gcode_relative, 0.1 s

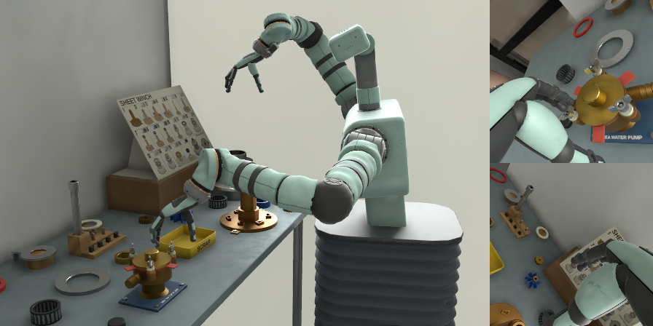R 404 1 442, 0 0 -100, 100 0 0, 81, tips 13 -10 103, 18 89 104, 3 90 105. L 477 468 152, 0 0 -100, -91 -42 0, 71, tips 13 2 105, 17 -82 106, 4 -82 105. Base. Camera 63 1647 667, 20 -95 -26, -98 -20 -1

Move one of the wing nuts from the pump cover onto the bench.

T2 G91 G1 X2.5 Y-4.1 Z-0.5 A0.0 B0.0 C-0.7 S50.5
T2 M100 (thumb) 0.1 -3.8 -0.1
T2 M100 (index) 0.5 3.3 -0.4
T2 M100 (middle) 0.0 3.7 0.0
